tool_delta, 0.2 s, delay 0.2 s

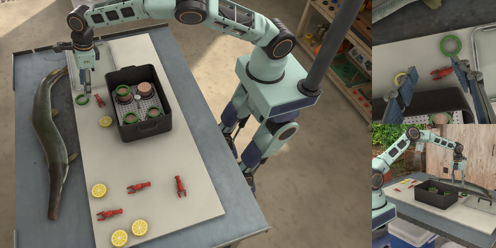R -368 830 784, -19 98 -9, -40 1 92, 65. Base. Camera 957, 1 81 59, 100 -1 0

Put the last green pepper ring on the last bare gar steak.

R523546540496506511500 B500500500
